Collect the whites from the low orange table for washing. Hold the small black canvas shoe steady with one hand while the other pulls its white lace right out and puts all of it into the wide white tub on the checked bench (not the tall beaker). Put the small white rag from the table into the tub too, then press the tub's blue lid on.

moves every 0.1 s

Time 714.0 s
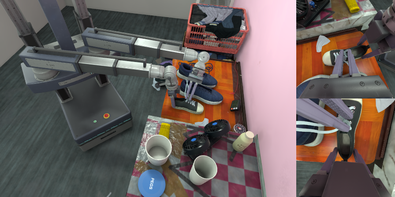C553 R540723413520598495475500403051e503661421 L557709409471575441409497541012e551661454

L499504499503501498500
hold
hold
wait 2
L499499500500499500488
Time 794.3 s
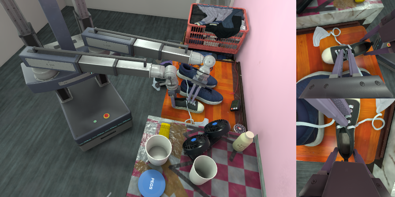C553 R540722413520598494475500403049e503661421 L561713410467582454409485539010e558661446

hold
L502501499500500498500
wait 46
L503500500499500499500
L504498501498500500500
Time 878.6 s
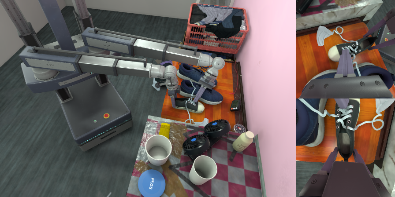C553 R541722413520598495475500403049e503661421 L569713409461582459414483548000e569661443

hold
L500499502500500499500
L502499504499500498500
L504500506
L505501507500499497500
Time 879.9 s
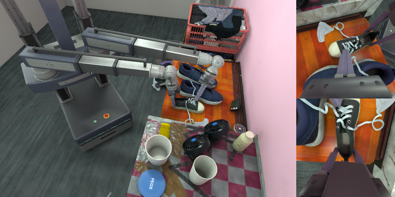C553 R540722413520598495476500403049e503661421 L571714413464584459413486547000e569661445

L501499502
L502499503
L502499503
L502499503
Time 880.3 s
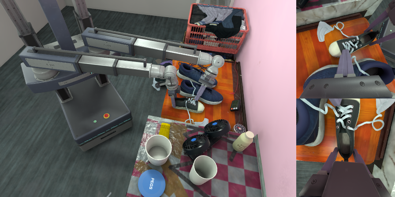C553 R540722413520598495476500403049e503661421 L571714413464584459413486547000e569661446

hold
hold
hold
hold
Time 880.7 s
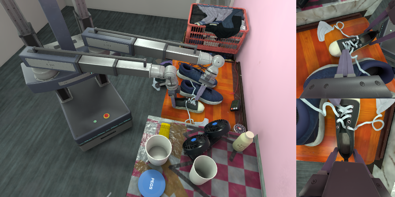C553 R540722413520598495476500403049e503661421 L571714413464584459413486547000e569661446

hold
hold
L501500501501500499512
hold
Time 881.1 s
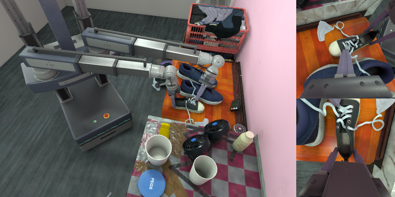C553 R540722413520598495476500403049e503661421 L571714413465584460413486547000e569661446

hold
hold
hold
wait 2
L499498500
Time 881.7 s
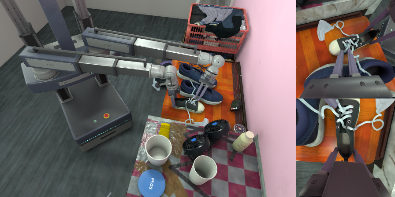C553 R541722413520598495475500403049e503661421 L572714414465585460413486547012e569661446

hold
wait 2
L500497500499499501510
L500494500497499502500
L501492501496499504500
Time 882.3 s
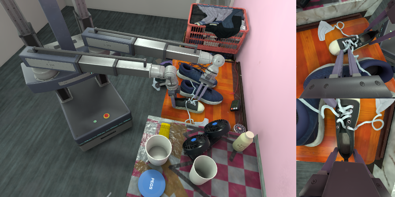C553 R541722413520598495475500403049e503661421 L572713414464583457413486547017e570661447

L501490501495499505500
L499488498495498506500
L496488494494498505500
L494490491495498504500
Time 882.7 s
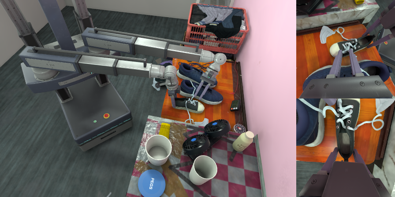C553 R541722413520598495475500403049e503661421 L571709413459577451413483546022e573661450

L494492491497498503500
hold
L499497497499499500500
hold
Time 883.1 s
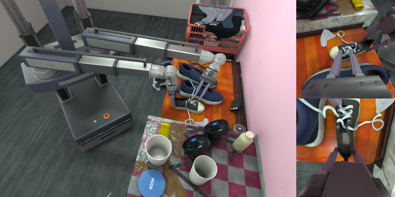C553 R541722413520598495475500403049e503661421 L570708411458575448412482545022e572661450

hold
L499499500
L499499500500502499490
L499500500499506498500
L498500500498513496500
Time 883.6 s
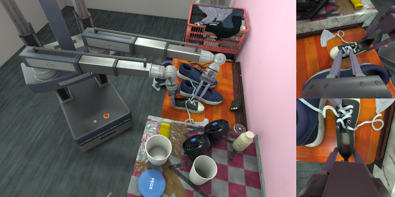C553 R541722413520598495475500403049e503661421 L570708411458575449413484547022e572661449

L497501500497519493500
L497502500495524492500
L497502500495526491500
L497502499494526492500
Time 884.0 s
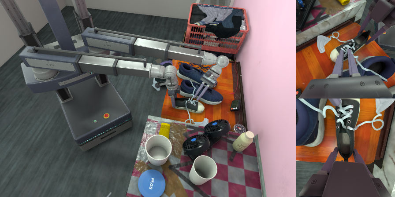C553 R541722413520598495475500403049e503661421 L569709411452577458430495571012e575661445

L497502500494526492500
L497501500494526493500
L497502500493526493500
L497501499494523494500
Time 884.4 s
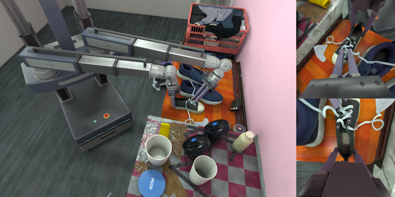C553 R540722413520598495475500403049e503661421 L568711411447579469460508591012e578661438

L497501499495518495500
L498501499497511497500
hold
hold
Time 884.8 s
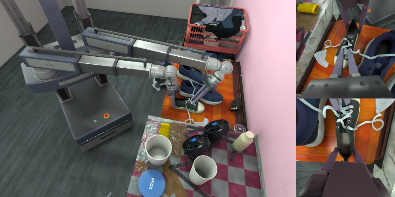C553 R540722413520598495475500403049e503661421 L568711411446580475477514596012e578661435

L500499500
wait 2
L499500500501500499500
L499501500501500498500
L498503500502500497500
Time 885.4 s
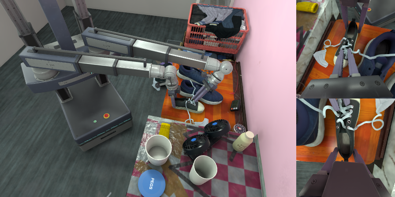C553 R540722413520598495475500403049e503661421 L568712411447581476477514596012e577661435

L498504500502500496500
L498504500502500496500
L499503500502500496500
L499502500
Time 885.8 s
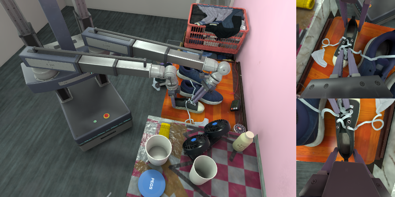C553 R540722413520598495475500403049e503661421 L567714411451584478477512597011e574661434

hold
R500499500
hold
hold
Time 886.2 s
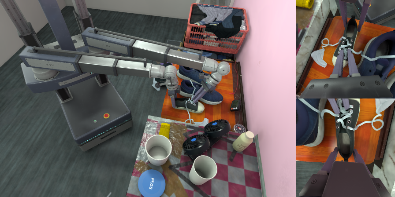C553 R540722413520598494475500403049e503661421 L567714411451584478478512597011e574661434

hold
L500499500
L501499500
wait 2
L500499499
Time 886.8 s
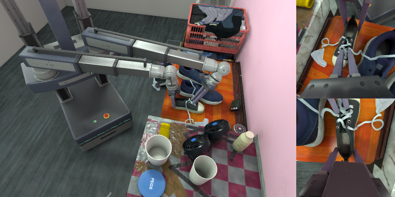C553 R541722413520598495475500403049e503661421 L567714411451585478478512597012e574661434

hold
hold
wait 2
L499499500500500499488
hold
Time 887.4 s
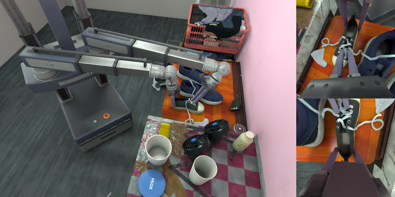C553 R541722413520598495475500403049e503661421 L567714411451585478478512597012e574661434

hold
hold
hold
hold
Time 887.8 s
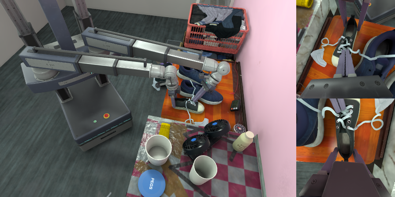C553 R541722413520598494474500403049e503661421 L567714412452585478478512597001e574661434

hold
hold
hold
hold
L500497499499500501500
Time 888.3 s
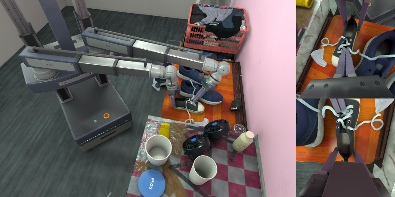C553 R541722413520598494474500403049e503661421 L567714412452585478478512597001e574661434

L501496499498500501500
L501495500497500502500
L501495502497499502500
L501495502497499502500
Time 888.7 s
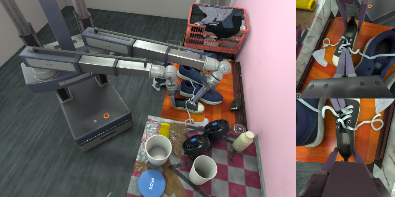C553 R541722413520598494475500403049e503661421 L568713412449583475477515596001e576661435

L501495501
L501496500499500501500
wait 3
L500499500500500500512
hold
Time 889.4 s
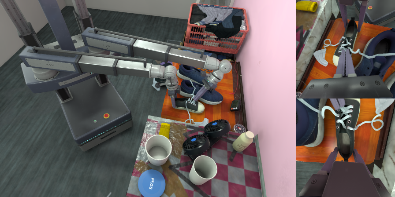C553 R541722413520598494475500403049e503661421 L568712412448581474476516596001e577661437

hold
hold
hold
hold
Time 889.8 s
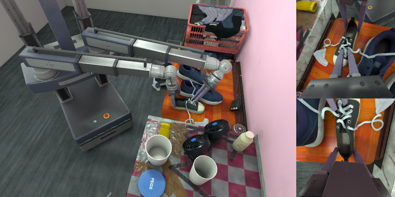C553 R541722413520598494475500403049e503661421 L568712412448582474476516596012e577661437

hold
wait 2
L501498500500498501505
L502496500500496502500
L503495500500494503500
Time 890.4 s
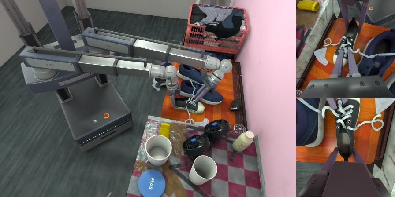C553 R541722413520598494475500403049e503661421 L569712412448581472473515595016e577661437

L503494500500493504500
L503494500500493504500
L503495500500494503500
hold
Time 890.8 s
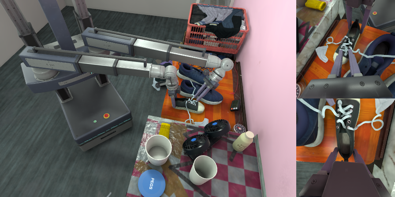C553 R541722413520598494475500403049e503661421 L570710412447578467464514592017e580661440

L500498500500499501500
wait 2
L499499499500501499495
L498500499500503499500
L497501499500505498500
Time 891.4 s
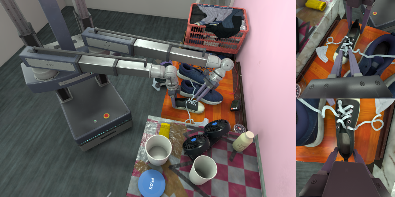C553 R541722413520598494475500403049e503661421 L570710412446578468465514593017e580661440

L496502499500506497500
L496503498500507496500
L496503498500507496500
L497503499501505496500
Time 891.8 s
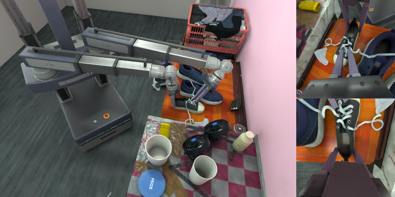C553 R541722413520598494475500403049e503661421 L569712411447581473474515595012e578661437

L498503500502502496500
L499503499
L499502499501500497500
hold
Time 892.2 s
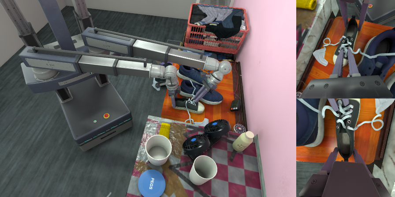C553 R541722413520598494475500403049e503661421 L568713411450583475477515596012e576661435

hold
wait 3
L499499500
L499500500501500499500
hold
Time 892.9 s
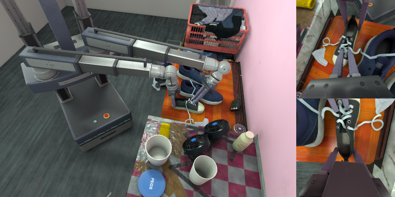C553 R541722413520598494475500403049e503661421 L568714411451584476477514596012e575661435

hold
L500499500
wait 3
L500499500500500500487
hold
hold
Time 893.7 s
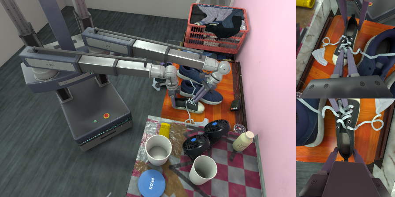C553 R541722413520598494475500403049e503661421 L568714411452584476477514596005e575661435

hold
hold
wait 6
L500498500499500500500
L500497501
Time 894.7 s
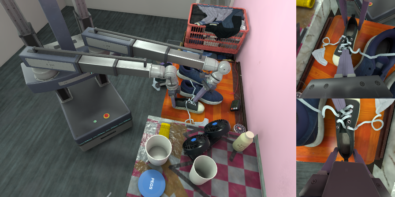C553 R541722413520598494475500403049e503661421 L568714411452584476477514596000e575661435

L501496502498500501500
L502495502497499502500
L502495502497499502500
L501496502
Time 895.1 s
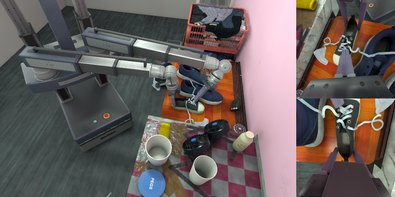C553 R541722413520598494475500403049e503661421 L569713412450582473476517596000e577661437

L500497501499500501500
hold
L500498500
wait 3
L500499500500499500500
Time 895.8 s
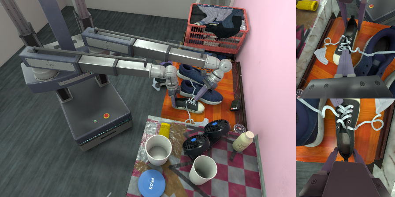C553 R541722413520598494475500403049e503661421 L570712413449581472476518595000e577661438

L500499501501497500500
L501500502501496500500
L501500503502495500500
L502500503502494500500
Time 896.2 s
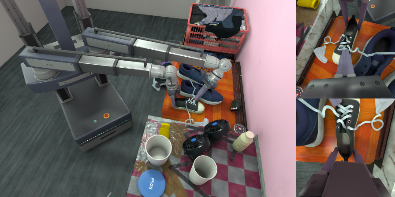C553 R541722413520598494475500403049e503661421 L570713413451582471471516594000e577661439

L502500503502494500500
L502500503501494499500
L502500503501494500500
L502499503502494500500
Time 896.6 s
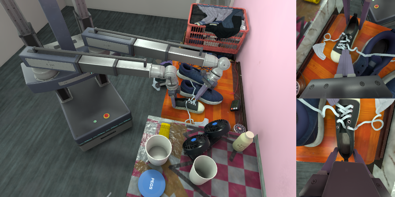C553 R541722413520598494475500403049e503661421 L571713415454583468463515592000e576661442

L502500503502494500500
L501500503501495500500
L501499503501496500500
hold
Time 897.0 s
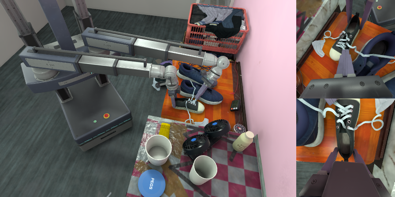C553 R541722413520598494475500403049e503661421 L572713416456583467457513589000e575661444

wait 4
L499499500500500500512
hold
hold
hold
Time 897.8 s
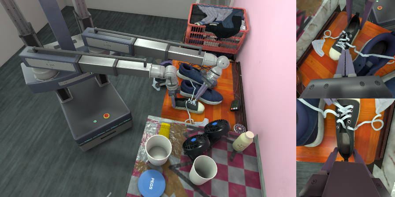C553 R541722413520598494475500403049e503661421 L572713416456583467456512589006e575661444

hold
hold
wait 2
L500495500499496503510
L501492500499492506500
